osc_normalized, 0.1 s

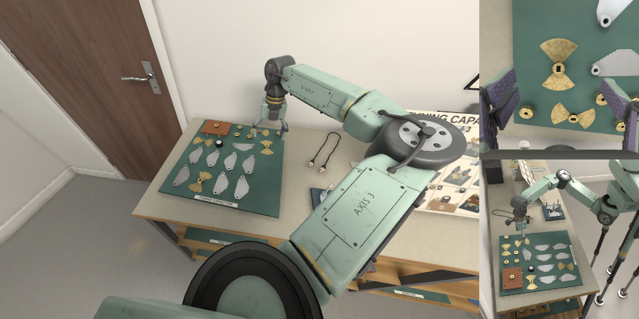R 762 -30 79, 0 0 -100, -7 100 0, 97. Base. Camera 234 12 496, 67 10 -74, 15 -99 0

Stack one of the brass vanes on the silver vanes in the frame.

[-0.001, 0.000, -0.041, 0.000, 0.000, 0.000, -0.02, 0.000, 0.000, 0.000]
